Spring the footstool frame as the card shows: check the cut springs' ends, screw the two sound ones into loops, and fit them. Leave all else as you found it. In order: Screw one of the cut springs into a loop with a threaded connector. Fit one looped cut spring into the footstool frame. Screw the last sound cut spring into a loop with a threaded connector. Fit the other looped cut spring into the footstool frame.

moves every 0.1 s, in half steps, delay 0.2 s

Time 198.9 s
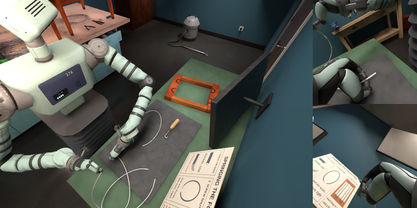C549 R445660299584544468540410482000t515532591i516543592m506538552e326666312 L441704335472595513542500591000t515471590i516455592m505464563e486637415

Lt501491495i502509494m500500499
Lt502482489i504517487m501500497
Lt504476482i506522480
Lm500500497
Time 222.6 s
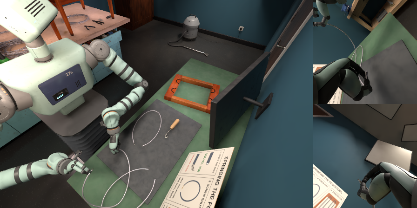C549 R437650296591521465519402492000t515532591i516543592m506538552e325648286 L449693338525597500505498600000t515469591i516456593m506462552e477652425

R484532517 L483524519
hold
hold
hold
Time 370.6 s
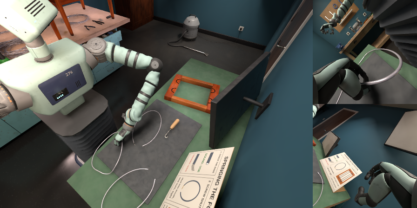C549 R404637257567574500574433500013t515522591i514557591m505537562e294610289 L449699350489598485556519580000t514466590i517460591m505462553e497614423

hold
hold
hold
hold
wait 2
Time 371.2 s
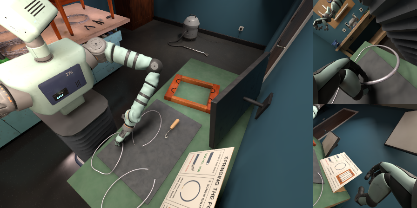C549 R404637257567574500574433500013t515522591i514557591m505537562e294610289 L449701350492599488557514581000t514466590i517460591m505462553e497614420

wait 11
L500500498505500497500
L504504493510500494500e497480460
L506506491512500493500e494478455
L506504493510498492500t505478483e493480461
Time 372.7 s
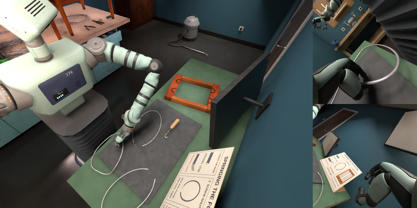C549 R404637257567574500574433500013t515522591i514557591m505537562e294610289 L449702350494599491557511581000t514466590i517460591m505462553e497614419

L503500497505498495500t503485491i503512488m500500502e495486476
L502498500502500499500t501501498i500494498m500500504
Lt500514501i498481500m500502507
Lt499518501i497480501m500501508
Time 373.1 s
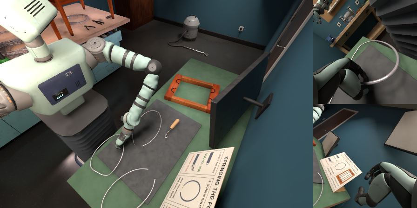C549 R404637256567574500574433500013t515522591i514557591m505537562e294610289 L451703348498600497557504582000t514466590i517460591m505462553e496610412

Lt499519501m500500508
L498498501m500499504
Lt500502500m500500501
L499498504t500499500i500497500
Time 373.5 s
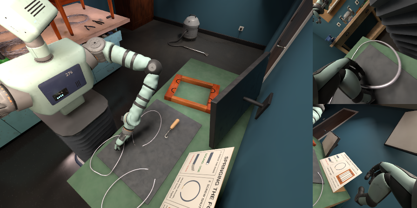C549 R404637257567574500574433500013t515522591i514557591m505537562e294610289 L451703348498600497557504582019t514483591i514440592m505463563e496609411

L502498507i500498500
L504496509
L502490509
L502484507
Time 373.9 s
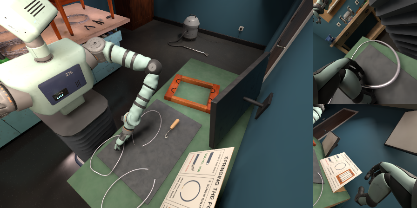C549 R404637257567574500574433500013t515522591i514557591m505537562e294610289 L451703349498600497557504582020t513484591i514438592m505464563e496609411

L500470502
L499454498500498500500
L502438492500490500500
L507434489500482500500
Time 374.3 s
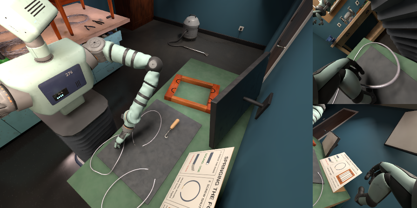C549 R404637257567574500574433500013t515522591i514557591m505537562e294610289 L451698349498600497557504582020t513484591i514438592m505464563e497606412

L503458495500486500500e507494522
L500486500
hold
hold
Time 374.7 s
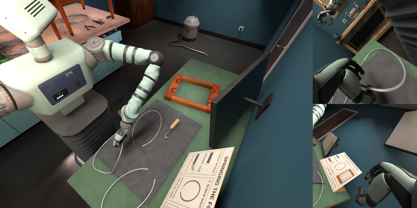C549 R404637257567574500574433500013t515522591i514557591m505537562e294610289 L452688347498600497549503587020t513484591i514438592m505464563e498601416

hold
hold
L499498504
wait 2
L497518497498504501500t500503500i500497500
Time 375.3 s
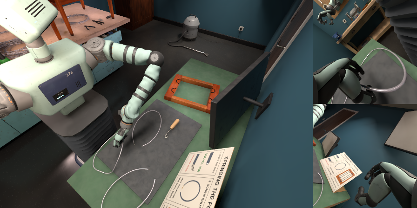C549 R404637257567574500574433500013t515522591i514557591m505537562e294610289 L452688347498600497549503587020t513484591i514438592m505464563e498601417

L492538492496506501500
L492542490496508501500t499508501i499492501
L492536492497508503500t500502500i500498500
L495522497498504501500t499505502i499494503
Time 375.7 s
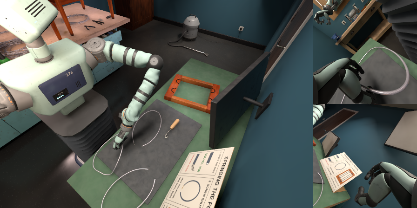C549 R404637257567574500574433500013t515522591i514557591m505537562e294610289 L451694346497600495552505585024t513486591i514435592m505464563e498605415

L498510500i500497501
L496502499t500508507i500492507
L495498497t500506506i500495505
Lt500506506i500493508
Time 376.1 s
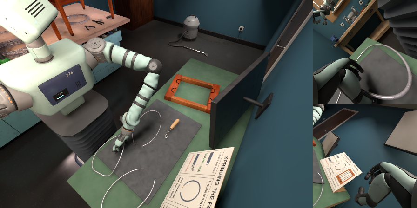C549 R404637257567574500574433500013t515522591i514557591m505537562e294610289 L450699344496600494554507584035t513493594i513428595m505464563e496609412

Lt500507507i500491507
Lt501511506i500492505
Lt501508504i500495502
Lt500504501i500497500
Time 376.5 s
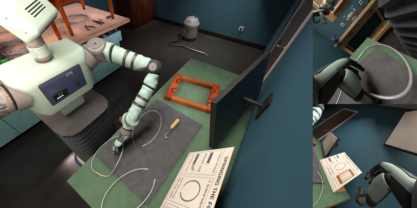C549 R404637257567574500574433500013t515522591i514557591m505537562e294610289 L450699344496600494554507584049t513501602i513417604m505464563e496610412

Lt499502500
hold
Lt500501500
L501498504
L502496507
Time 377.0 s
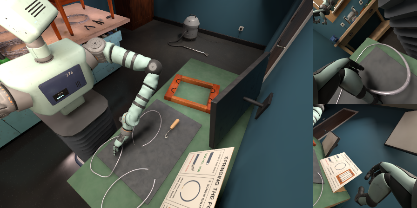C549 R404637257567574500574433500013t515522591i514557591m505537562e294610289 L450699344496600494554507584057t513508604i513413605m505464563e496610412

L506492510
L507484514
L507472514
L505466512
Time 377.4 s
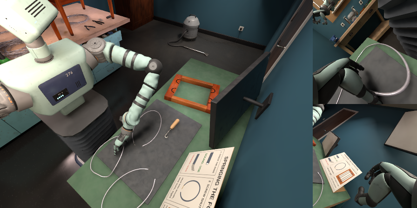C549 R404637257567574500574433500013t515522591i514557591m505537562e294610289 L451698345496600494554507584058t513509604i513414605m505464563e496609413

L501476506
hold
hold
hold
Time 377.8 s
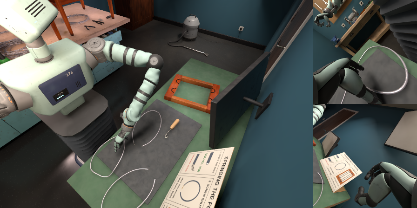C549 R404637257567574500574433500013t515522591i514557591m505537562e294610289 L452693347496600494554507584058t513509604i513414605m505464563e498604415

hold
L500474502t500497501i500503501
L501448502t500493500i500508497
L507438498t500490496i500512492
L512438493t500488490i500511488
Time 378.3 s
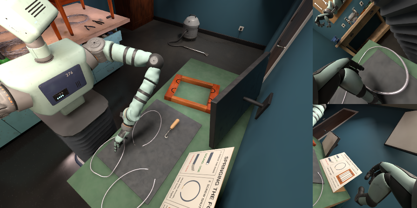C549 R404637257567574500574433500013t515522591i514557591m505537562e294610289 L452689346496600494554507584056t513508604i513415605m505464563e498598415

L509460496t500490487i500509488
L502486500t500490489i501510493
Lt500489494i501510497
Lt501490497i501510499
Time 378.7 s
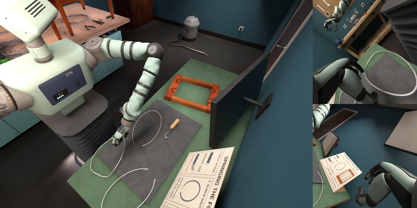C549 R404637257567574500574433500013t515522591i514557591m505537562e294610289 L454679345496600494554507584035t513494597i513430594m505464563e497588413

Lt501489499i500505500
Lt501491500i500505500
L498496501500500502500t500497500i500501500
L492494500500496508500t500500499i501507498m500500498
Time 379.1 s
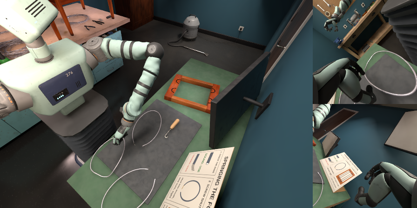C549 R404637257567574500574433500013t515522591i514557591m505537562e294610289 L454679345496600494554507584018t514482590i514441591m505464563e497588413

L480492497504488517500t500504500i500502500m499500500
L468488494507478531500t500498500i500502500
L458482488508470543500t500498500i500502500m500500501
L449472481511464556500t501488496i502511495m500500498
